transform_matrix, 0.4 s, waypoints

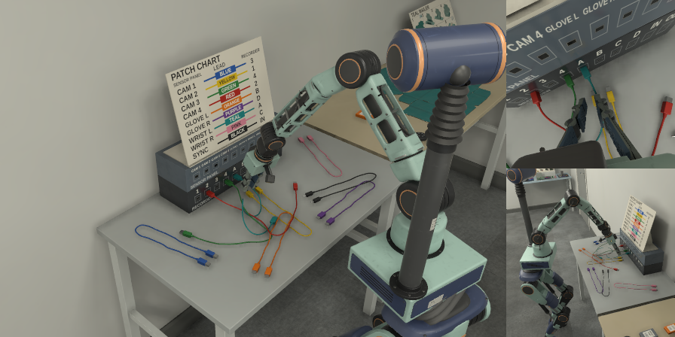R 612 160 59, 44 3 -90, 7 -100 0, 20. Base. Camera -663 936 1149, 70 -44 -57, -53 -85 0
matrix: 0.895 0.070 0.441 0.612 0.065 -0.998 0.027 0.160 0.442 0.004 -0.897 0.059; gripper: 0.020
base: 0.000 0.000 0.000

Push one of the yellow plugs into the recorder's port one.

matrix: 0.927 0.057 0.372 0.612 0.051 -0.998 0.024 0.170 0.373 -0.003 -0.928 0.041
